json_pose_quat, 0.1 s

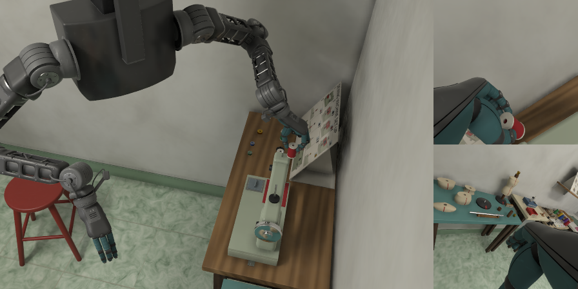R 373 -258 269, 0 0 -100, 100 -1 0, 96, tips 15 -12 123, 21 106 124, 4 106 125, -13 107 122. L 379 444 328, 1 0 -100, -71 -71 -1, 24, tips 15 -27 124, 23 -65 125, 6 -66 125, -11 -43 56. Base. Camera 1165 -375 1355, -62 39 -68, 52 85 2
{"right": {"position": [0.373, -0.258, 0.269], "rotation": [0.001, -0.710, -0.705, 0.001], "gripper": 0.096, "thumb": [0.015, -0.012, 0.123], "index": [0.021, 0.106, 0.124], "middle": [0.004, 0.106, 0.125], "ring": [-0.013, 0.107, 0.122]}, "left": {"position": [0.379, 0.444, 0.328], "rotation": [0.002, -0.924, 0.382, -0.007], "gripper": 0.024, "thumb": [0.015, -0.027, 0.124], "index": [0.023, -0.065, 0.125], "middle": [0.006, -0.066, 0.125], "ring": [-0.011, -0.043, 0.056]}, "base": [0.000, 0.000, 0.000]}

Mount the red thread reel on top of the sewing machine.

{"left": {"position": [0.406, 0.401, 0.344], "rotation": [0.001, -0.924, 0.382, -0.007], "gripper": 0.009, "thumb": [0.017, -0.043, 0.120], "index": [0.022, -0.056, 0.123], "middle": [0.006, -0.060, 0.123], "ring": [-0.010, -0.043, 0.056]}}
